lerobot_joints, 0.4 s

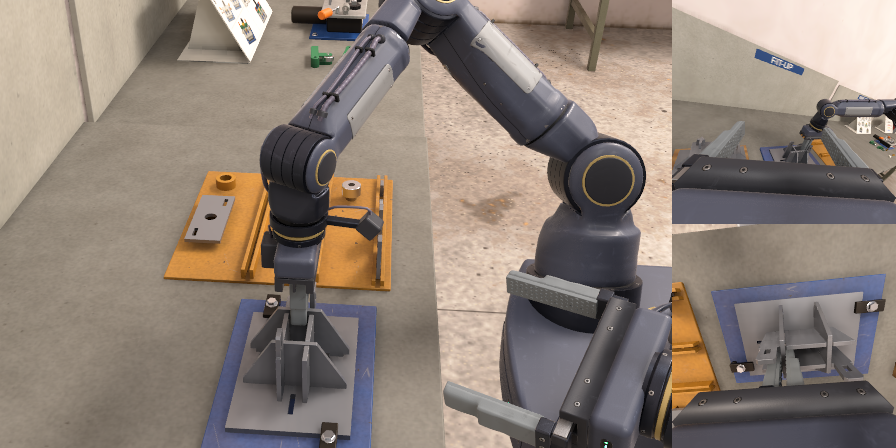R joints -3 49 40 92 -49 70 62, 453 -5 83, 0 0 -100, 0 100 0, 5. L joints 38 -32 -31 134 61 84 72, 262 310 323, 88 -47 -7, -44 -86 26, 110. Torso joints 506. Base. Camera 356 801 736, 5 -84 -54, -100 -7 2
{"right_j1.pos": -3.3, "right_j2.pos": 48.9, "right_j3.pos": 39.6, "right_j4.pos": 92.5, "right_j5.pos": -49.2, "right_j6.pos": 69.8, "right_j7.pos": 62.3, "right_grip.pos": 5, "left_j1.pos": 38.4, "left_j2.pos": -31.8, "left_j3.pos": -31.5, "left_j4.pos": 134.2, "left_j5.pos": 61.5, "left_j6.pos": 83.5, "left_j7.pos": 72.4, "left_grip.pos": 100, "t1.pos": 505.7, "forward.pos": 0.0, "left.pos": 0.0, "turn_left.pos": 0.0}

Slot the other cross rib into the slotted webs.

{"right_j1.pos": -2.6, "right_j2.pos": 49.9, "right_j3.pos": 40.4, "right_j4.pos": 92.9, "right_j5.pos": -50.8, "right_j6.pos": 69.7, "right_j7.pos": 63.3, "right_grip.pos": 19, "left_j1.pos": 38.4, "left_j2.pos": -31.8, "left_j3.pos": -31.5, "left_j4.pos": 134.2, "left_j5.pos": 61.5, "left_j6.pos": 83.5, "left_j7.pos": 72.5, "left_grip.pos": 100, "t1.pos": 505.6, "forward.pos": 0.0, "left.pos": 0.1, "turn_left.pos": 0.0}
